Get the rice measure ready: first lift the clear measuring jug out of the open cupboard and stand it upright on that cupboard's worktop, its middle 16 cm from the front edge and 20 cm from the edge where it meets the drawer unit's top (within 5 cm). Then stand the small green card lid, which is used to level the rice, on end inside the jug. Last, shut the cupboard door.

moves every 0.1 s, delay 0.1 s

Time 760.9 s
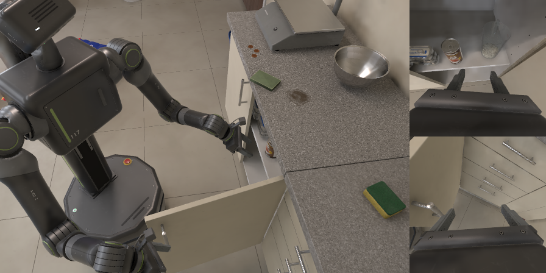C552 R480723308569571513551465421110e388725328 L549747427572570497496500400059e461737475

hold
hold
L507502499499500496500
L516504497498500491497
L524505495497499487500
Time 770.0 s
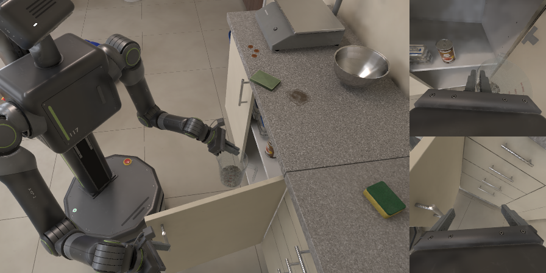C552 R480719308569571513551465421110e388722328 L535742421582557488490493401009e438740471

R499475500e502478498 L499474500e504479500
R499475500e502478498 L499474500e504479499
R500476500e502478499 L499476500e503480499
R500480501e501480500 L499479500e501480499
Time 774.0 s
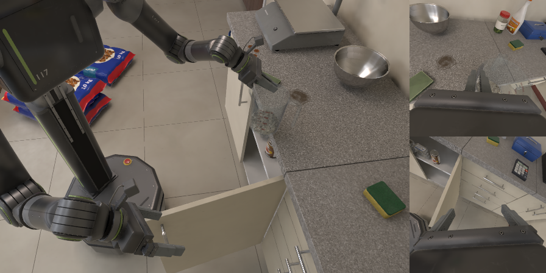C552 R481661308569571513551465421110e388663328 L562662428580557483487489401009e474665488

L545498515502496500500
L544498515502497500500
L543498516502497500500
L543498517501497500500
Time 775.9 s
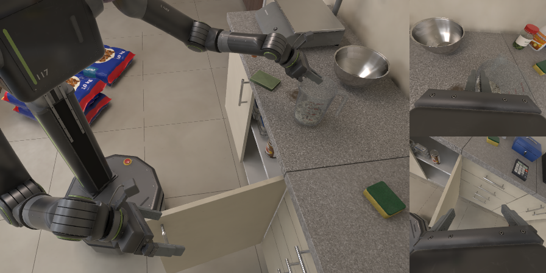C552 R481661308569571513551465421110e388663328 L600666442582557492495493400009e494650484

L498502499
L498502499
L498502500
L498503500
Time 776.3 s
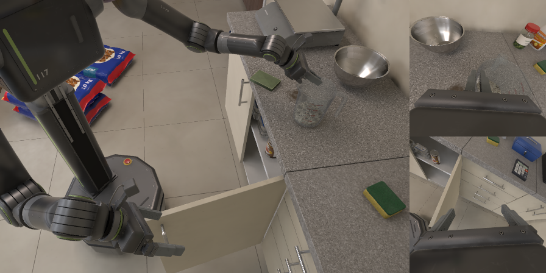C552 R481661308569571513551465421110e388663328 L600667442582557492495493400009e493650484

L498503500
L498503500
L498497500
hold
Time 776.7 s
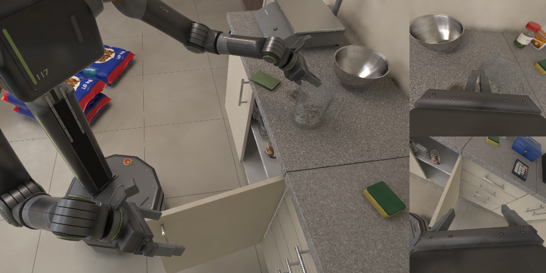C552 R480661308569571513551465421110e388663328 L600669442582557492495493400009e493651484

hold
hold
hold
hold
L498498500500500500531
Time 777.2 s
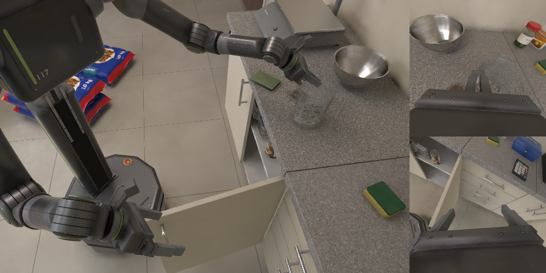C552 R481661308569571513551465421110e388663328 L600669442582557492495493400009e493651484

hold
hold
hold
hold
hold
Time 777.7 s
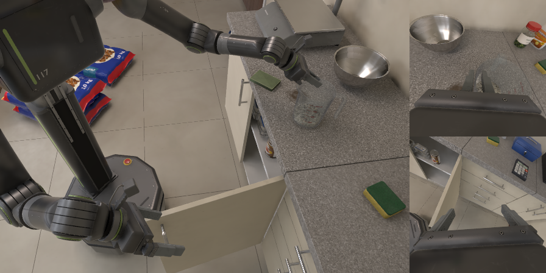C552 R480661308569571513551465421110e388663328 L600669442582557492495493400024e493651483

hold
hold
L498498500
L496492500
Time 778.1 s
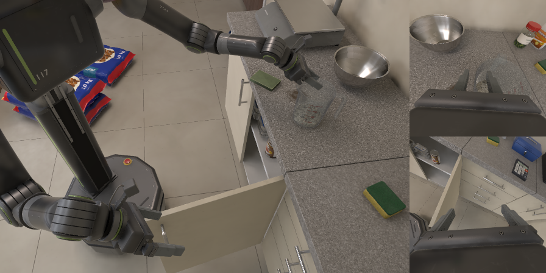C552 R481661308569571513551465421110e388663328 L600669442582557492495493400040e493651483

L493485500
L491479501
L491477501
L493480500
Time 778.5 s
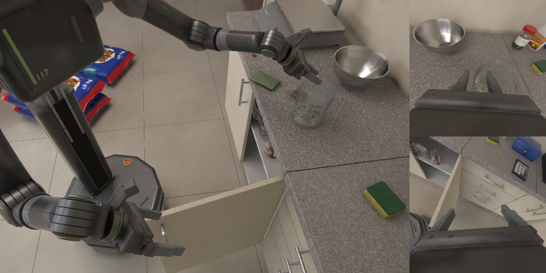C552 R481661308569571513551465421110e388663328 L598662442582557492495493400040e493650486

L495486500
L497492500
hold
hold
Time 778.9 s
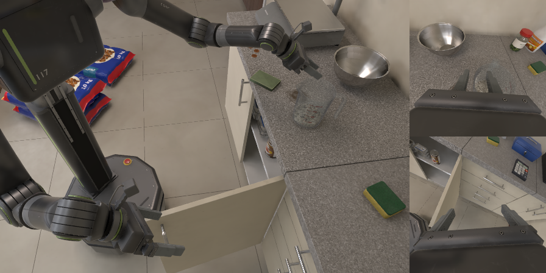C552 R481661308569571513551465421110e388663328 L596658442582557492495493400040e494648488

L496499502496498501500
L494500505492497503500
L492500508489496504500
L490501510486495505500
L489503512485495506500
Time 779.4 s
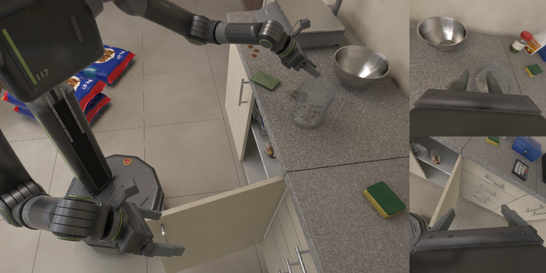C552 R481661308569571513551465421110e388663328 L595658444580559489500482402040e494647491

L489503512484495507503
L488504511484494507500
L488505511485494507508
L488506511485494507500
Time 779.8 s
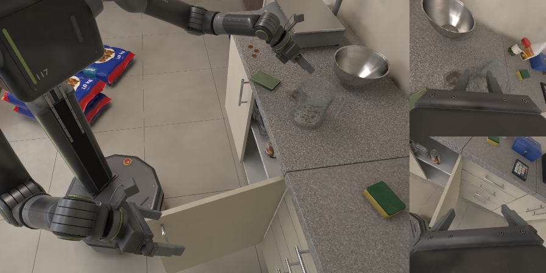C552 R480661308569571513551465421110e388663328 L590660449575564481512460409040e492643502

L488506512485494507513
L488506512485494508500
L488506512485493508505
L488507512485493507500
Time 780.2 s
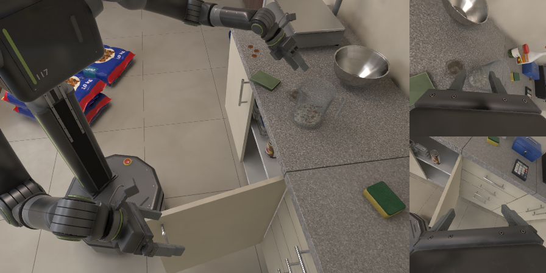C552 R480661308569571513551465421110e388663328 L586663455569567473525442422053e488639511

L488507511485493507506
L488507511485493508500
L488507511485493508505
L488507511486493507500
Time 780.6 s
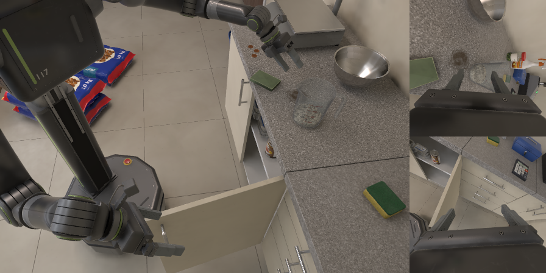C552 R480661308569571513551465421110e388663328 L581667460564568465541430441064e484635520

L488507511486493507505
L488507511486492508500
L488507511486492508505
L488507511486492508500
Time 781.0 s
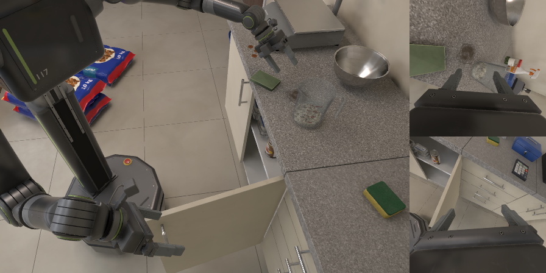C552 R480661308569571513551465421110e388663328 L576671465561567457556425463074e480632527

L487508511486492508506
L487507511487492507500
L488507511487491507505
L488507510487491508500
